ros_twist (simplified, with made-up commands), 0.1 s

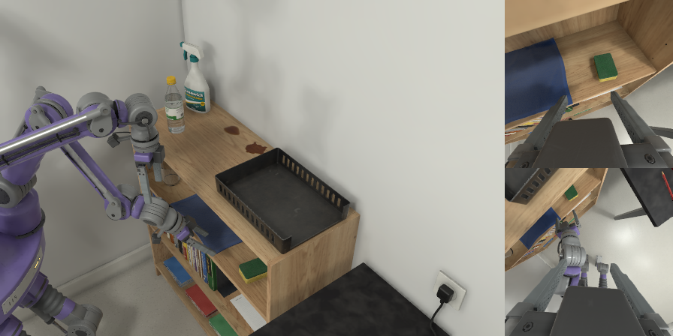R 436 85 459, 0 0 -100, 0 -100 0, 80. L 537 208 136, 56 30 -77, 48 -88 0, 80. Camera 863 -899 1351, -13 77 -62, 99 16 -1

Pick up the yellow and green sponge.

right_twist: {linear: {x: 0.000, y: 0.000, z: 0.000}, angular: {x: 0.00, y: 0.00, z: 0.00}}
right_gripper: {position: 0.080}
left_twist: {linear: {x: 0.179, y: -0.081, z: -0.115}, angular: {x: 0.09, y: -0.13, z: 0.26}}
left_gripper: {position: 0.080}
